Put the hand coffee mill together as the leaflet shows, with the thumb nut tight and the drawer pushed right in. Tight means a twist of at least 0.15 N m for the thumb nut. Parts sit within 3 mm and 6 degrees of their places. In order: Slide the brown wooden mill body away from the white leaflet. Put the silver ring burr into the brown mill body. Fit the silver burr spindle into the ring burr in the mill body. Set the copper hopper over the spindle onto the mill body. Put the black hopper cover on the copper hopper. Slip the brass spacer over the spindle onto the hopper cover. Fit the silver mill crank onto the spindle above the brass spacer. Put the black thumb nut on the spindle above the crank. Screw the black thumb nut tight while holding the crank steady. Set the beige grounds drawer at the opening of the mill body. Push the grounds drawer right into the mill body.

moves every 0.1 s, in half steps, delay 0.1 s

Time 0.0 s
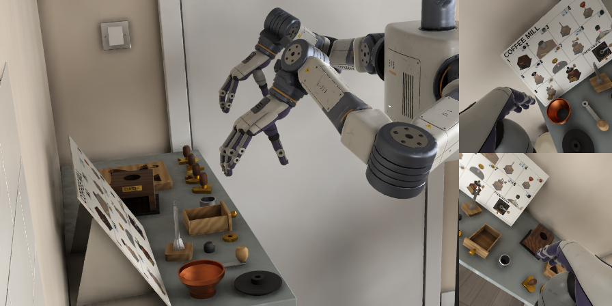C518 R504619714500600500403500477096t515488623i521606624m504606625r487607622l472604602e566603786 L505618597500600500597500523096t515512623i521394624m504394625r487393622l472396602e562597531

hold
Rt500499499i500502499
Rt500492497i500509496m500505498r500503499
Rt499485492i500515491m500514492r500509495l499505497
Rt501480487i500522485m500516489r500515490l499511492
Rt501483487m500515488r500517488l498518484
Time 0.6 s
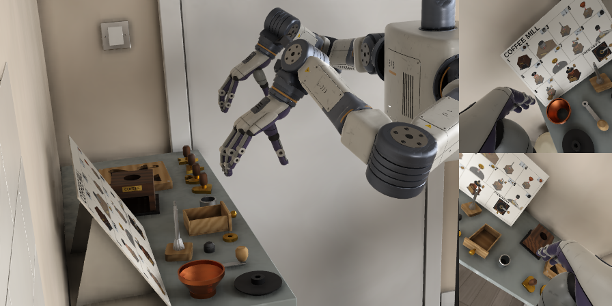C518 R504619714500600500403500477096t515477618i521616619m504615621r487612619l471607601e566603786 L505618597500600500597500523096t515512623i521394624m504394625r487393622l472396602e562597531

Rt499491492i500509491r500511491l499513487
Rt500495495i500504495m500508493r500508494
Rt500498497m500505496r500506495l499504495
Ri500502499l500502497
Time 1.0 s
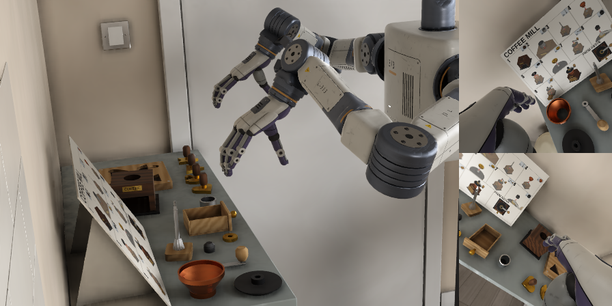C518 R504619714500600500403500477096t515465608i521629607m504629609r487628607l470622587e566603786 L505618597500600500597500523096t515512623i521394624m504394625r487393622l472396602e562597531

Rl500501499
R500502494494500497500l500501500
R499504484486502494500l500501499
R498506474476504489500l500501499
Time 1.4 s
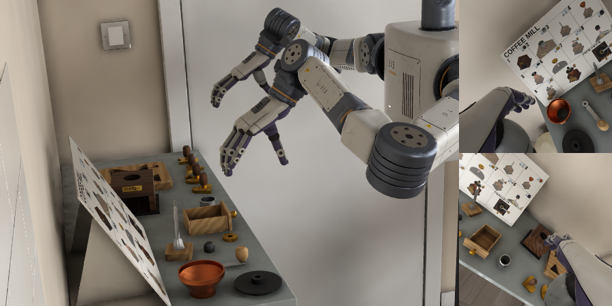C518 R504619713501600497403501477096t515463606i521630607m504630608r487631604l469625584e566604786 L505618597500600500597500523096t515512623i521394624m504394625r487393622l472396602e562597531

R499506466470508485500
R499504457461510478500
R498498448452512474500
R494492440442516466500
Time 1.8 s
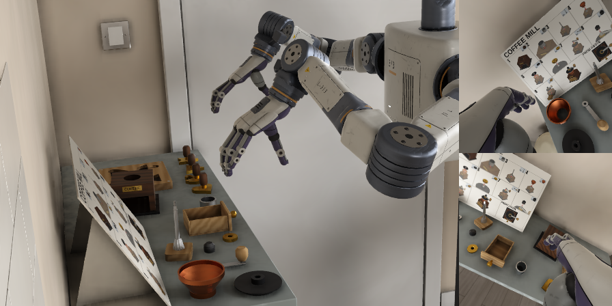C518 R505620704513595473402509482096t515463606i521630607m504630608r487631604l469625583e565605785 L505618597500600500597500523096t515512623i521394624m504394625r487393622l472396602e562597531

R490484436435520459500e488516492
R485474433428526452500e488516492
R477462437423530446500e489518491
R464450443418534437500e488524490
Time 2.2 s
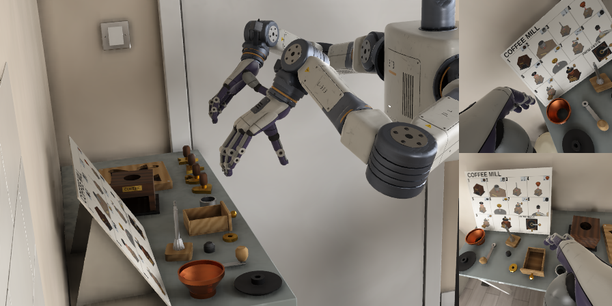C518 R503614689531565430406532488096t515463606i521630607m504630608r487631604l469625583e562608784 L505618597500600500597500523096t515512623i521394624m504394625r487393622l472396602e562597531

R447438454413538428500e482520486
R426434467410540420500e479520486
R407438485410542411500e479520486
R386446506409544404500e474514483
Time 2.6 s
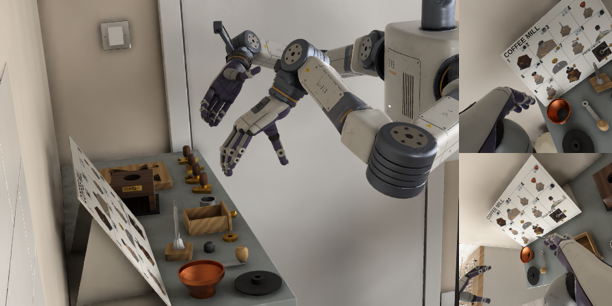C518 R490599679523493403430568478096t515463606i521630607m504630608r487631604l469625583e558613780 L505618597500600500597500523096t515512623i521394624m504394625r487393622l472396602e562597531

R367462527408546397500e474514483
R355484546407546393500e472514482
R349504560404546392500e470512479
R347512570403546397500e466508477
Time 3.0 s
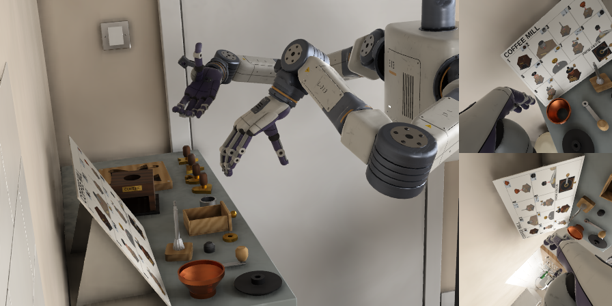C518 R460590686465437430477578442096t515463606i521630607m504630608r487631604l469625583e551616776 L505618597500600500597500523096t515512623i521394624m504394625r487393622l472396602e562597531

R354520574400544399500e460504474
R369534574400542402500
R382554570400542402500
R401572561404542407500
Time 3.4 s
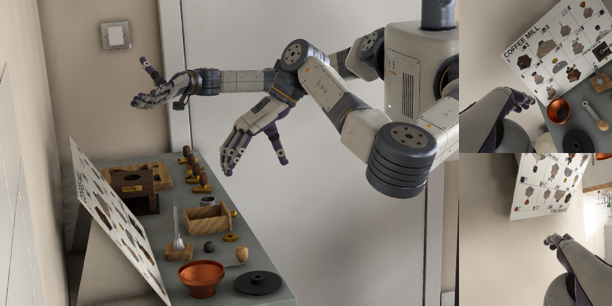C518 R428596704409458493494528404096t515463606i521630607m504630608r487631604l469625583e543616771 L505618597500600500597500523096t515512623i521394624m504394625r487393622l472396602e562597531

R421586550408542411500
R443594539412544415500
R464596525417544419500e462482473
R481590515424544423500e461472476
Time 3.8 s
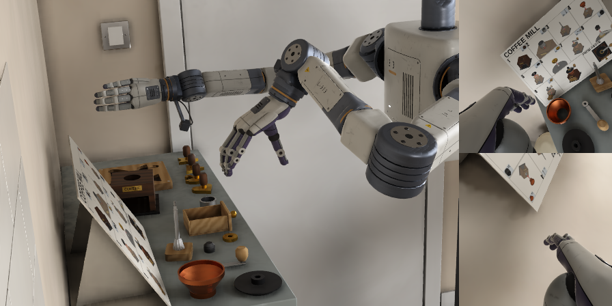C518 R413617715409529528464475410096t515463606i521630607m504630608r487631604l469625583e534613765 L505618597500600500597500523096t515512623i521394624m504394625r487393622l472396602e562597531

R495580507432544429500e466470477
R509572498441544435500e470476476
R519560494446544441500e471474478
R524548491453542446500e473472479
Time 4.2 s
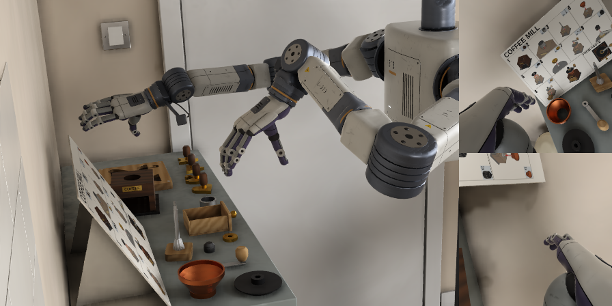C518 R414636716447581525424467444096t515463606i521630607m504630608r487631604l469625583e527608760 L505618597500600500597500523096t515512623i521394624m504394625r487393622l472396602e562597531

R526536490461538452500e478474482
R526526490468532459500e479478484
R525518488475528464500e484480485
R522512491480526469500e485480487
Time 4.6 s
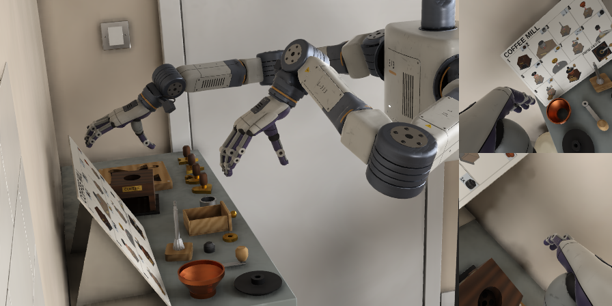C518 R420644713482598510405485474096t515463606i521630607m504630608r487631604l469625583e523603757 L505618597500600500597500523096t515512623i521394624m504394625r487393622l472396602e562597531

R517506492484520477500e492488491
R516504494489514483500e495490494
R510502496493510490500
hold
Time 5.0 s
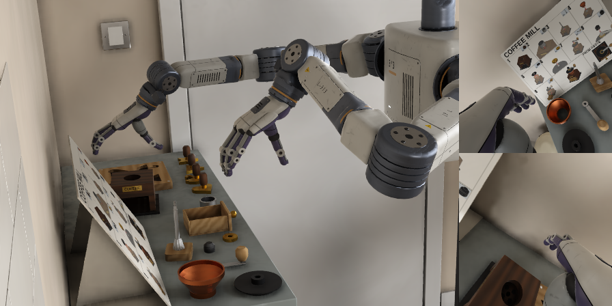C518 R425646711499600501401499488096t515463606i521630607m504630608r487631604l469625583e522600755 L505618597500600500597500523096t515512623i521394624m504394625r487393622l472396602e562597531

hold
R500506500t500501501i500498501m500499501r500498501l501499502
R500528500t500509508i500487510m500488510r500487510l503490511
R499554501t500512510
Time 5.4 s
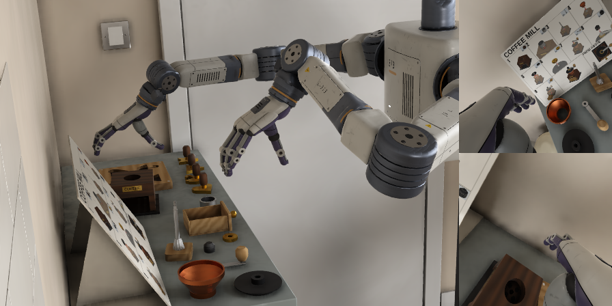C518 R425647711499600500401499489096t515464607i521629608m504630609r487630605l470624585e522601755 L505618597500600500597500523096t515512623i521394624m504394625r487393622l472396602e562597531

R499566501500500497500t500511508i500490508m500490508r500490508l501495506
R499566501t500506504i500498501m500498501l500497503
R500558500500500500500t500500499i500498501m500499500r500499501
R501550499t500495497i500499501m500499501
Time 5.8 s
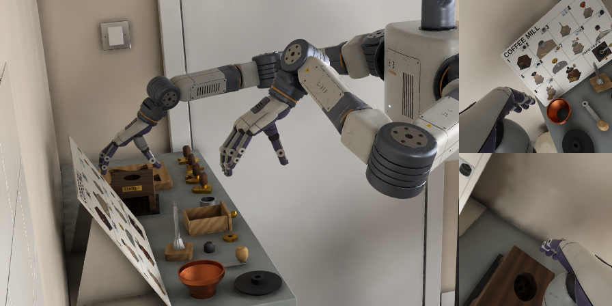C518 R425660711501600500401501489096t515476616i521617617m504619618r487618615l472615594e522607753 L505618597500600500597500523096t515512623i521394624m504394625r487393622l472396602e562597531

R500530500t500498499
Rt500503502m500499500
Rt500512505i500494502m500496501
Rt500502501i500500499m501500500
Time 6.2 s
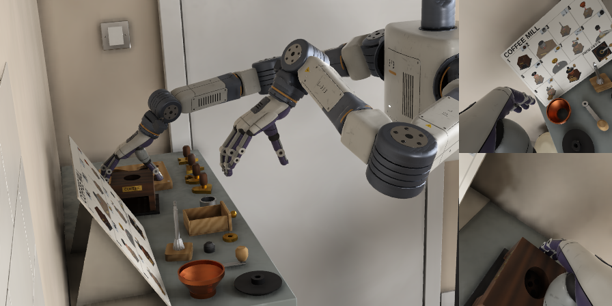C518 R425665711500600500401500489096t515476616i521616618m504617618r487618615l472615595e522608753 L505618597500600500597500523096t515512623i521394624m504394625r487393622l472396602e562597531

Rt500500501i500495504m500496504r500494504l500494504 L502500496
R501498501500498500500t500507505i500493505m500490506r500488507l500489508 L505500479
R500494500t500510506i500489506m500488506r500488506l500490507 L510498455
Ri500497501m500487503r500487503l500490506 L516498434
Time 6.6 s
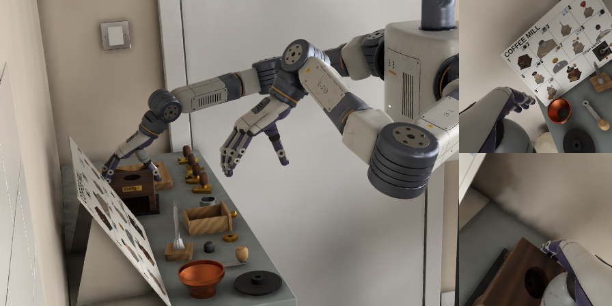C518 R425665711500600500401500488096t515481620i521612621m504610623r487610620l472607600e522608753 L506618595500600500597500523096t515512623i521394624m504394625r487393622l472396602e566597528

R501498499500502500500t500503501m500495501r500488501l501492504 L519498420
Rt500518505i500490503m500499500r500498500l500499501 L519498414
Rt501531507i500485505m500496500r500496501l500502499 L521496413
Rt501541507i500481506m500492501r500494502 L522496415
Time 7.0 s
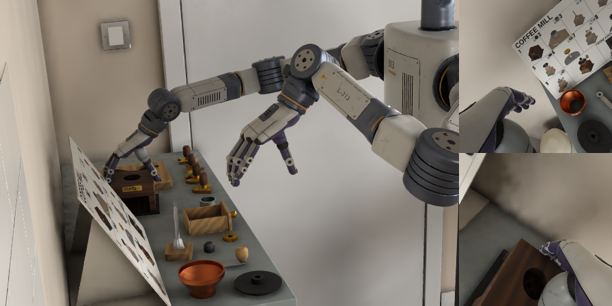C518 R425665711500600500401500489096t515482621i521609622m504607625r487606621l472602604e522608753 L509617578500600500597500523096t515512623i521394624m504394625r487393622l472396602e582597519

R500500500500500500500t502538506m500490501l500499500 L521498416
R501500499500496500500t502536505 L518498413
R506500495500488500500i499479505r501492502 L519498414
R510498491500480500500t500535505i499478506 L519498414
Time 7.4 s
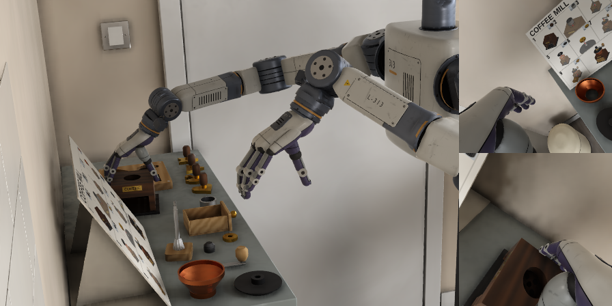C518 R425664711500600500401500486096t516485622i521611622m504607625r487607621l473599605e523608754 L514617560500600500597500523096t515512623i521394624m504394625r487393622l472396602e600595513

R516496482500472500500e502492509 L521498416
R521496478500464500500t495533504i501477506m502488501 L521496413
R525496477500460500500 L522498417
R525498480500458500500t494533504i502477506 L519498431
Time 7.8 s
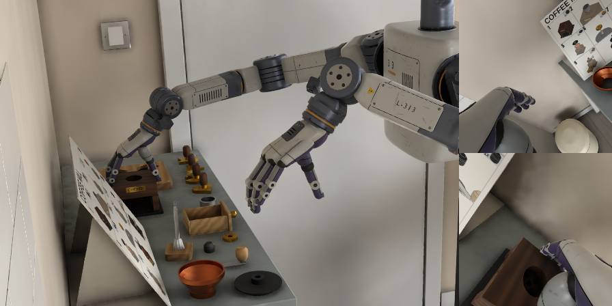C518 R428664709500600500405500467096t518486623i519612621m503608624r486607621l472598605e524607756 L518616542500600500597500523096t515512623i521394624m504394625r487393622l472396602e614592511

R525498480500456500500 L515498451
R525496480500456500500t493533504i503478506 L508498473
R525496480500456500500
R525498480500456500500t492533504
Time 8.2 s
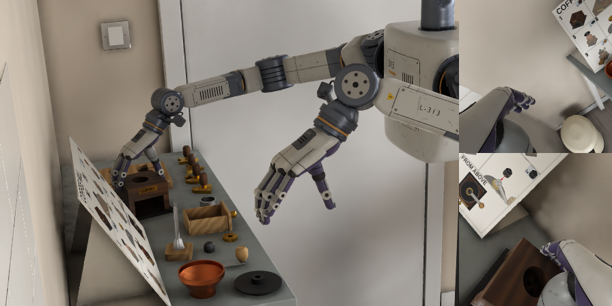C518 R432664706500600500418500443096t517486622i519611622m503608624r487607621l472598605e525608756 L520616534500600500597500523096t515512623i521394624m504394625r487393622l472396602e619591511

R525498480500456500500
R526496481499456499500
R526496481499458499500
R522498483500460500500
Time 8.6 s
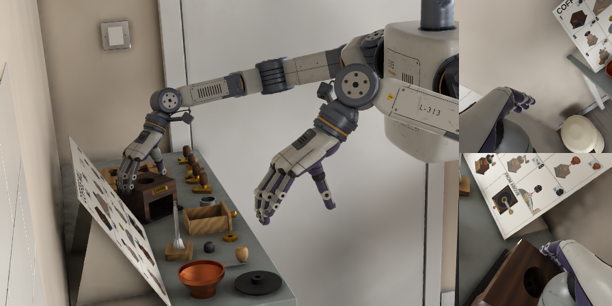C518 R437664702500600500438500422096t514486622i520610622m504608624r487607621l472598605e524610755 L520616534500600500597500523096t515512623i521394624m504394625r487393622l472396602e619591511

R519498485500464500500
R515496489500472500500
R510496493500482500500
R506496495500490500500
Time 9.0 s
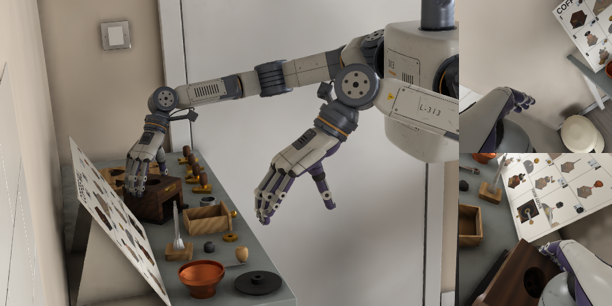C518 R440664700500600500456500410096t514485622i521610622m504608624r487607621l472598605e523611753 L520616534500600500597500523096t515512623i521394624m504394625r487393622l472396602e619591511

hold
hold
Rt496532505i502480506r501491502
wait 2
R503498500
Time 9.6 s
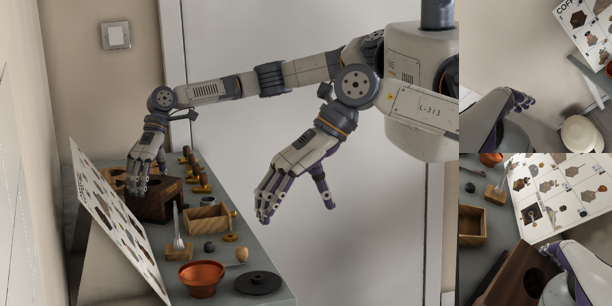C518 R440664699500600499458499409096t513484621i521610622m504607624r487606621l472599605e523611753 L520616534500600500597500523096t515512623i521394624m504394625r487393622l472396602e619591511

L504500499
Rt498533505m501490501
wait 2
R503500500503496500500t499516504i501490503m500495501r500496501l500502499
R503502500t500499500i500499500m499500500r499500500l500500501
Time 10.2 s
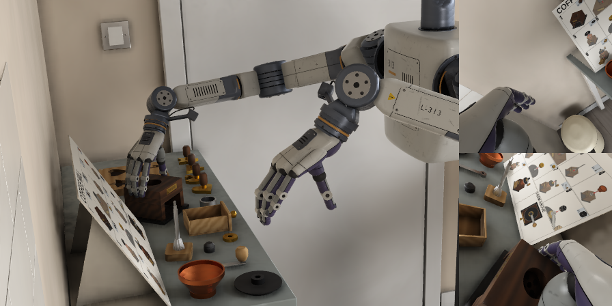C518 R440664699500600499458499409096t513484622i521610622m504607624r487607621l472599605e523611753 L520616534500600500597500523096t515512623i521394624m504394625r487393622l472396602e619591511

Rt499497499i500502499m500502499r500502499l500502499
R503500500500500500500t499496497i500504497m501504497r501504498l500503498
R501488501t500492495i500507495m501506495r501510494l500511493
R500474503t502491494i501509494m500510494l500514490e498482507
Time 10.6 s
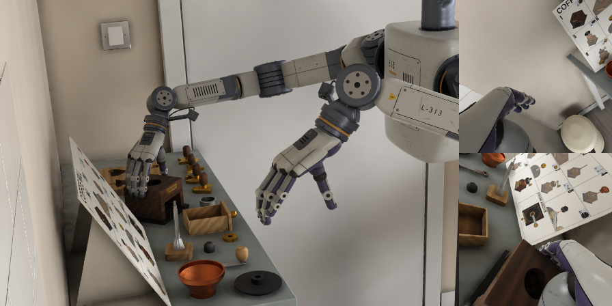C518 R440664699500600500459500409096t513479619i520613620m504610622r487610620l472601604e523611753 L520616534500600500597500523096t515512623i521394624m504394625r487393622l472396602e619591511

R499458501t502495496i501506496r500509495l500511492
R500452500t500498499i500502499r500504497l499508494
R500452500t500501500i500499500
R500462500
